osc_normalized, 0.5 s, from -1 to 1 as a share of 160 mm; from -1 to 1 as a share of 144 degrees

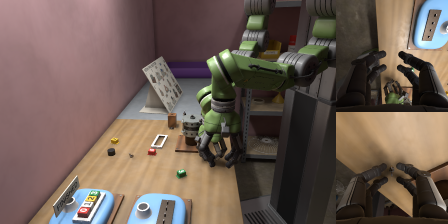R 417 97 18, -9 -6 -99, 58 -82 0, 20, tips 18 -18 146, 18 18 147, -18 18 146, -18 -18 146. L 501 349 176, 0 0 -100, 93 -36 0, 26, tips 18 21 147, 18 -21 147, -18 -21 147, -18 21 147. Base. Camera 768 906 563, -20 -91 -37, -97 23 -4

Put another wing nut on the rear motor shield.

[0.000, 0.000, 0.000, 0.000, 0.000, 0.000, 0.87, 0.000, 0.037, 0.000, 0.000, -0.045, 0.001, 0.000, -0.036, 0.000, 0.000, 0.036, 0.000, 0.000, 0.000, 0.000, 0.000, 0.000, 0.000, 0.67, 0.000, -0.016, 0.000, 0.000, 0.017, 0.000, 0.000, 0.015, -0.001, 0.000, -0.016, 0.000, 0.000, 0.000, 0.000]
